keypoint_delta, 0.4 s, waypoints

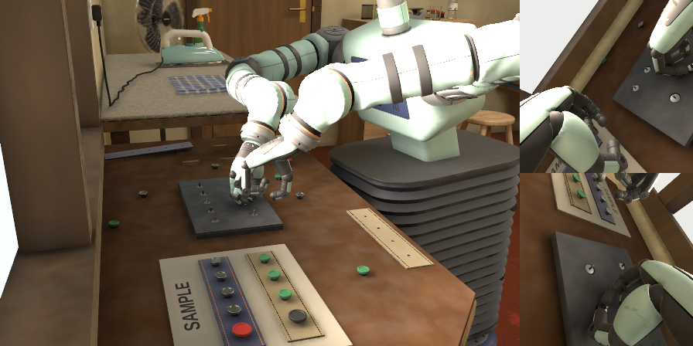R -24 382 891, 0 100 0, -57 0 -82, 3, tips 15 27 90, 16 48 92, 6 37 55. L 6 322 759, 0 100 0, 100 0 0, 11, tips 15 -23 90, 15 -56 92, 5 -37 62. Base. Camera 406, 0 34 94, 100 0 0

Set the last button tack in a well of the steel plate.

R500500500504500506496500494t499494501i500506500m500500501 L500500500505500500496500500t500500500i500501500m500500500 B500500500
